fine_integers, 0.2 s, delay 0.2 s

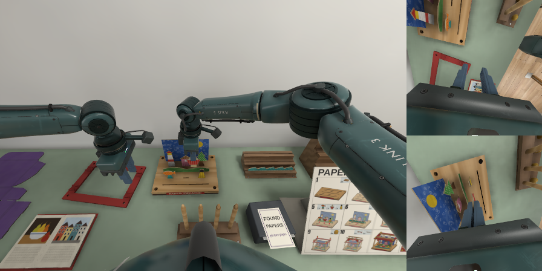R 503 39 174, 0 -1 -100, -100 -2 0, 2. L 388 223 226, 1 -1 -100, -100 -3 0, 30. Base. Head 0 41. Camera 113 0 625, 75 0 -66, 0 -100 0
50343,3908,17423,22352,-21969,28,212,38823,22328,22618,22482,-21927,128,3013,0,0,0,13,7216

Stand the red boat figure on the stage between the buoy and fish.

51012,7667,11222,22488,-21918,135,13,37982,22866,23269,22458,-21902,21,3013,7,-26,-5,19,7209
